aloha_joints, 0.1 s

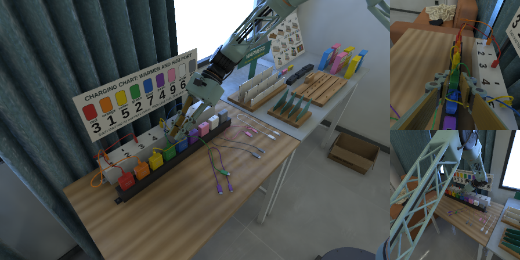R joints -4 52 89 65 58 -132, 898 320 149, 0 77 -64, 100 0 0, 25. Torso joints 90. Camera 370 715 744, 55 -51 -66, -69 -72 -2
[-0.069, 0.907, 1.554, 1.131, 1.011, -2.309, 0.14, 0.090]

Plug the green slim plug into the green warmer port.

[-0.048, 0.892, 1.548, 1.104, 1.035, -2.292, 0.14, 0.090]
